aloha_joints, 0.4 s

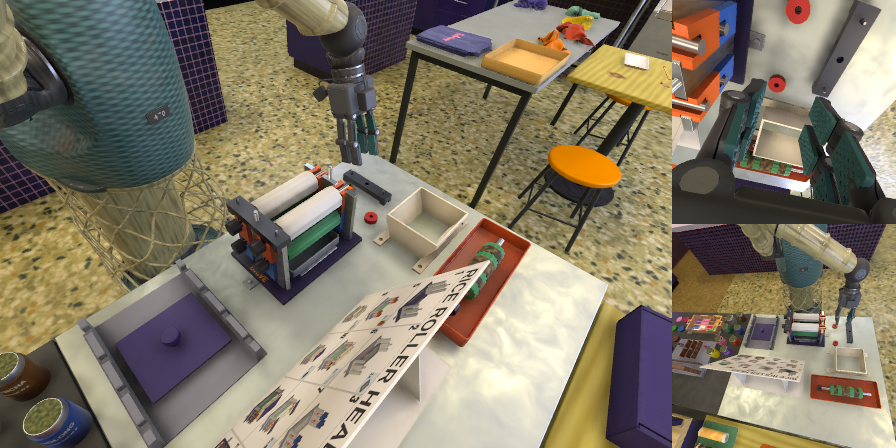R joints 135 4 55 107 -69 -58 99, 665 142 1016, 30 -7 -95, 22 98 -1, 44. Torso joints 582. Base. Camera 914 -418 1432, -32 60 -73, 86 51 5
[2.347, 0.078, 0.957, 1.861, -1.205, -1.010, 1.721, 0.39, 0.582, 0.000, 0.000, 0.000]

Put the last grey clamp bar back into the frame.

[2.245, -0.061, 0.927, 1.765, -1.261, -0.949, 1.801, 0.39, 0.583, 0.000, 0.000, 0.000]
